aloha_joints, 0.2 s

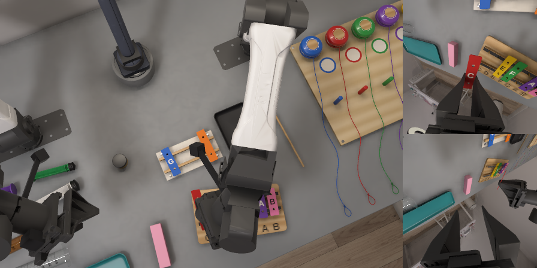R joints 2 -26 127 40 61 12, 317 -199 158, 54 51 -67, -18 85 50, 50. L joints 33 22 85 47 76 29, 397 10 105, 23 -43 -87, 16 90 -40, 19. Camera 424 -3 938, -21 9 -97, 40 92 0
[0.572, 0.392, 1.484, 0.815, 1.332, 0.511, 0.25, 0.037, -0.460, 2.220, 0.691, 1.059, 0.202, 0.67]

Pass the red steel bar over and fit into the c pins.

[0.610, 0.482, 1.359, 0.928, 1.447, 0.472, 0.12, 0.037, -0.478, 2.216, 0.702, 1.131, 0.160, 0.67]
